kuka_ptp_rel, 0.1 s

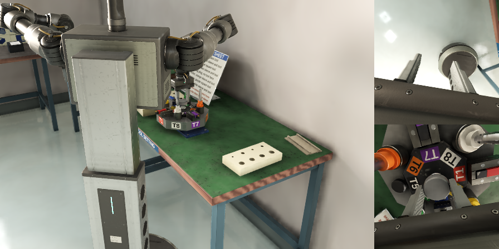R joints 96 19 -118 104 -63 0 -48, 491 -159 133, 0 0 -100, -65 76 0, 48. L joints 113 58 -121 118 -75 6 -34, 440 398 232, 0 0 -100, -3 -100 0, 58. Torso joints 814. Base. Camera -1268 -469 889, 88 14 -45, 16 -99 0

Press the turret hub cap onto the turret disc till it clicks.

R: PTP_REL {A1 -0.11, A2 0.00, A3 -0.03, A4 -0.09, A5 0.06, A6 -0.07, A7 -0.09}
R: GRIP(38.0)
L: PTP_REL {A1 0.01, A2 -0.04, A3 0.01, A4 0.02, A5 -0.01, A6 0.01, A7 0.06}
